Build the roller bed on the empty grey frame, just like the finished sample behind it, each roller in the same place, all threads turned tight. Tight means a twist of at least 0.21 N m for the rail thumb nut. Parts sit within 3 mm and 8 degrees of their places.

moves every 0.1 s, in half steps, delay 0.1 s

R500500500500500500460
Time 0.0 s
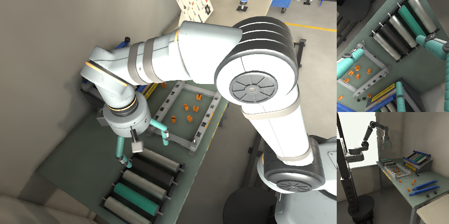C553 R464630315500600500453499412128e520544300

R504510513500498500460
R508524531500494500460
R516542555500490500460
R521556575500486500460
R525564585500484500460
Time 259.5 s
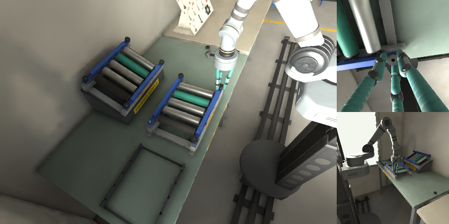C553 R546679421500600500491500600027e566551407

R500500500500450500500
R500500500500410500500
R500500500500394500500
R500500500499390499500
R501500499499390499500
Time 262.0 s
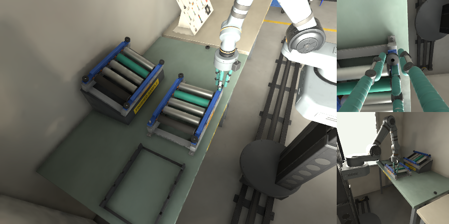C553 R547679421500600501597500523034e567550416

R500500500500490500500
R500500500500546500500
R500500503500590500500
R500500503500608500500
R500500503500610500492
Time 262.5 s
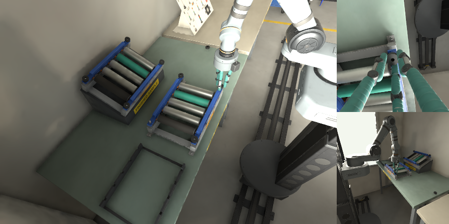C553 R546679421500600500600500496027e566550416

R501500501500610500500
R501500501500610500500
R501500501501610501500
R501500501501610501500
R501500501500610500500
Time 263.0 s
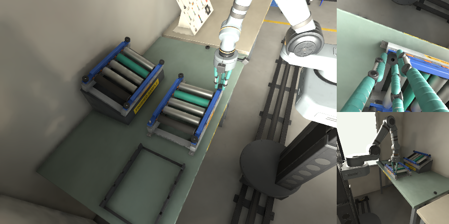C553 R546679421500600501547500412027e565549415

R501500501500612500500
R501500501500610500500
R501500501500608500500
R501500501501610501500
R500500500501610501500
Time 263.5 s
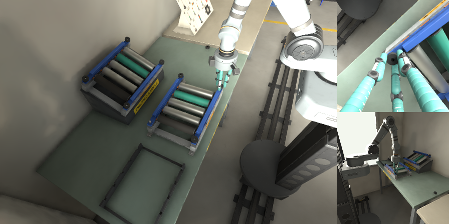C553 R546679421500600500447500415027e564550414

R500500500500610500500
R500500500500610500500
R500500500503610500500e502506479
R500500500503610500500
R500500500501610501500
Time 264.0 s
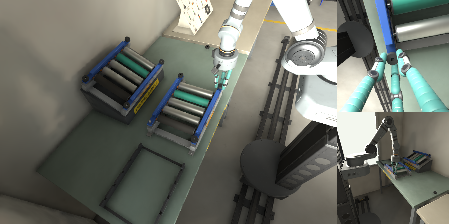C553 R547679421500600500400500504027e565550411

R500500500500608500500
R500500500500610500500
R500500500501610501500
R500500500501608499500
R499500501500610500500
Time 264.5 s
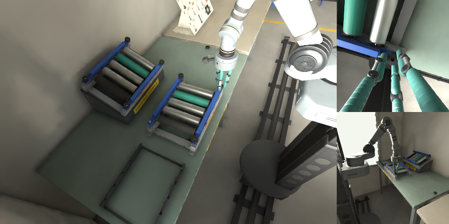C553 R547679421500600500453500588027e566551408

R499500501501610501500
R499500501501602499500
R499500501500564500500
hold
hold
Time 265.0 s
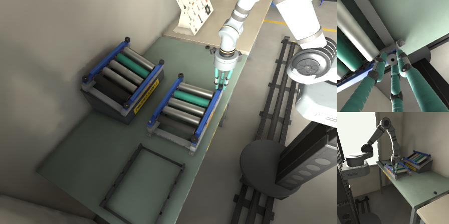C553 R547679421500600500531500595027e567552405

R499500501500498500510
R499500501500490500507
R499500501500450500500
R500500500500410500500
R501500499500394500500
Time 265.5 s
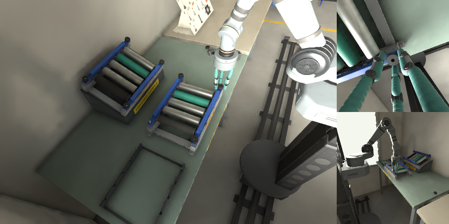C553 R546679421500600500506500600034e567552406

R501500499500392500500
R500500500500392500500
R500500500500392500500
R500500500499392501500
R500500500499392499500
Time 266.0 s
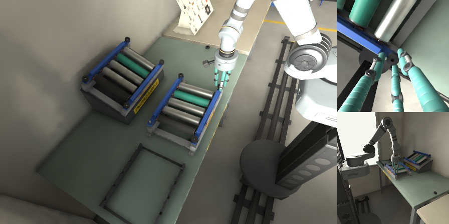C553 R546679421500600501417499556034e565551408

R501500501499392499500
R500500500499392499500
R500500500499392501500
R500500500499390501500
R501500499500392500500
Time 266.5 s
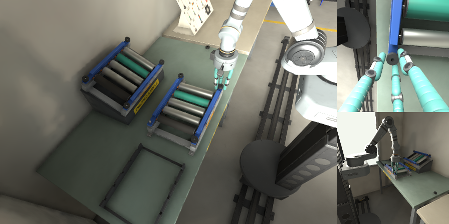C553 R546679421500600500409500458034e565550411

R500500500500390500500
R500500500499390499500
R501500501499390499500
R500500500499392499500
R500500500500392500500
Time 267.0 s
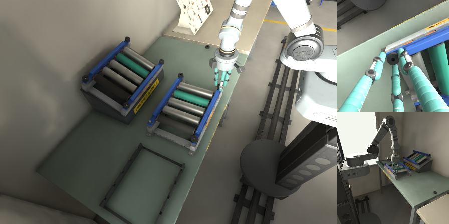C553 R547679421500600500491500400034e564550413

R500500500500392500500
R500500500499392499500
R500500500499392499500
R500502500499392501500
R500500500499392501500
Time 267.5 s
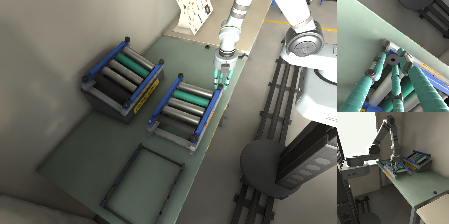C553 R547679421500600501581500442034e565550415

R500500500499390499500
R500500500500390500500
R500500500500400500486
R500500500500440500500
R500500500500488500500
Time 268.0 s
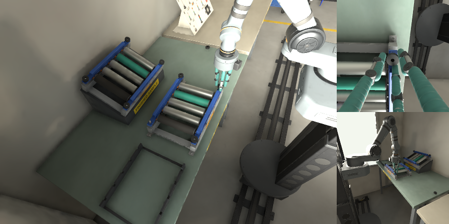C553 R547679421500600500594500533031e567550416

R499500501500546500500
R501500501500590500500
R501500501500608500500
R501500501500612500492
R501500501500612500500
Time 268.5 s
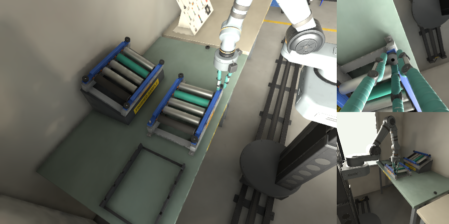C553 R546679421500600500596500472027e566550416

R501500501500610500500
R501500501500610500500
R501500501500610500500
R501500501500610500500
R501500501500610500500
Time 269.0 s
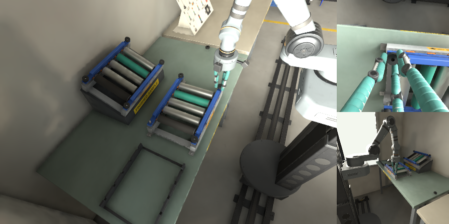C553 R546679421500600500524500403027e565550415

R500500500500610500500
R500500500500610500500
R500500500501608499500
R500500500501610499500
R500500500501610501500
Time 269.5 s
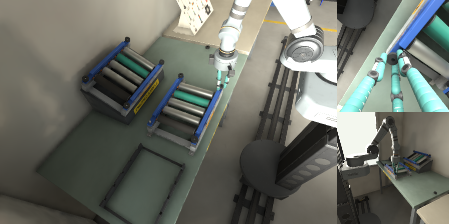C553 R547679421500600500428500431027e564550413

R500500500501610501500
R500500500500608500500
R500500500500608500500
R500500500503608500500
R500500500501610499500
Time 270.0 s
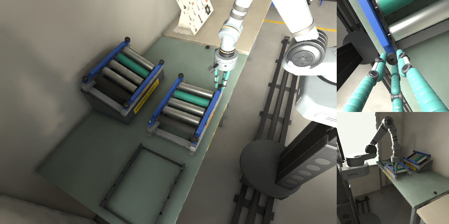C553 R547679421500600500404500527027e565550411

R500500500500612500500
R499500501501610501500
R499500501501610499500
R499500501500610500500
R499500501501610501500
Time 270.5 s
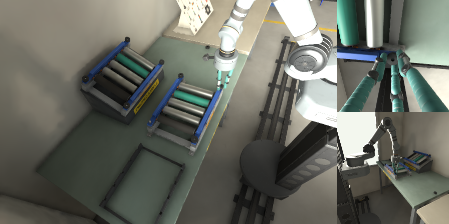C553 R547679421500600500476500597027e566551408

R499500501503602500500
R499500501501562499500
R499500501500522500500
hold
hold
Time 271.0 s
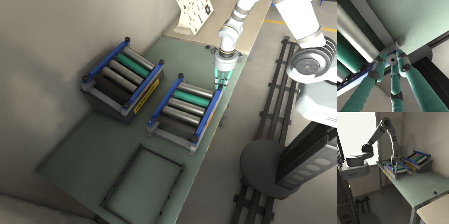C553 R547679421500600500535500594027e566552406

R499500501500498500510
R499500501500488500507
R501500501500450500500
R501500499500410500500
R500500500500392500500
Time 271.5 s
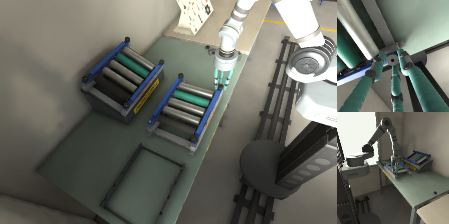C553 R547679421500600500509500600034e566552406

R500500500500390500500
R500502500499390499500
R500500500499392499500
R501500499500390500500
R500500500499390501500
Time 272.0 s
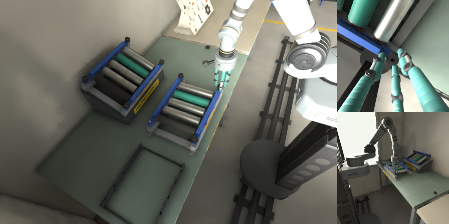C553 R547679421501600500419500558034e565551409

R500500500497390500500
R500500500499392499500
R500500500500390500500
R500500500499390501500
R500500500500392500500
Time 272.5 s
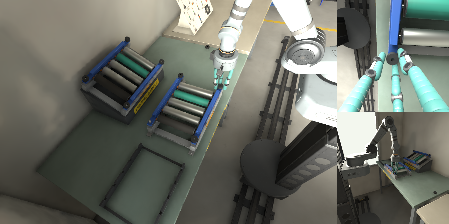C553 R547679421500600501409500458034e564550411

R501500501500392500500
R500500500499390499500
R500500500499390499500
R500500500499392499500
R500500500500392500500
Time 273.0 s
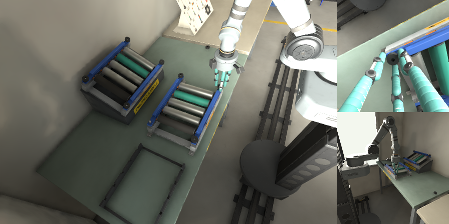C553 R547679421500600501490501400034e564550413

R500500500499392501500
R500500500499392499500
R500500500499390499500
R500500500500390500500
R500500500500392500500
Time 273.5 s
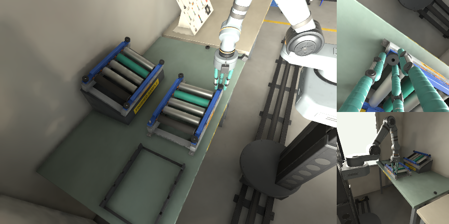C553 R547679421500600500581500441034e565550415

R500500500499392499500
R500500500499390499500
R500500500499398501486
R500500500500438500500
R500500500500488500500
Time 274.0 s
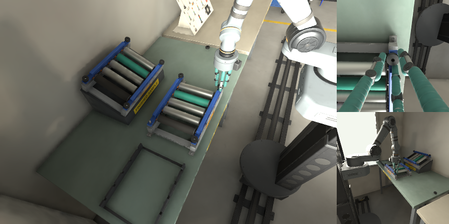C553 R547679421500600500594500533031e567550417

R500500500500546500500
R501500501500590500500
R501500501500606500500
R501500501500610500492
R501500501500610500500
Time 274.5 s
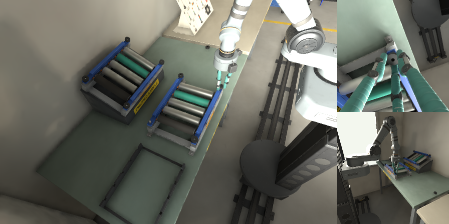C553 R546679421500600500596500472027e566550416

R501500501500610500500
R501500501500610500500
R501500501500608500500
R501500501500610500500
R500500500500610500500
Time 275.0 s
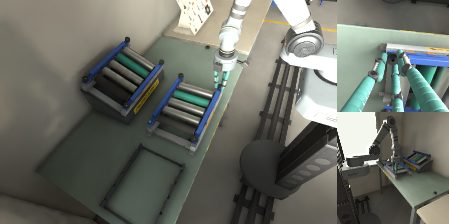C553 R546680421500600500524500403027e565550415

R500500500501608499500
R500500500501608499500
R500500500500608500500
R500500500501608501500
R500500500501608501500
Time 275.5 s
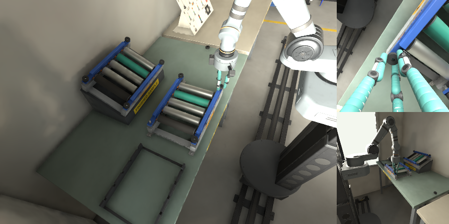C553 R547680421500600500429500430027e564550413

R500500500500610500500e502504484
R500500500500610500500
R500500500501610501500
R500500500503608500500
R500500500501610499500
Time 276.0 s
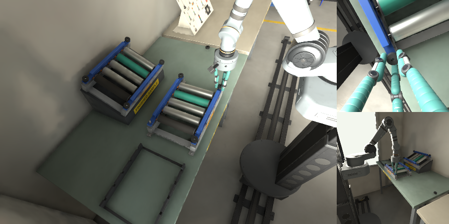C553 R547680421500600500404500526027e565551410

R500502500500608500500
R499502501500608500500
R499502501501610499500
R499502501501608499500
R499502501501608499500
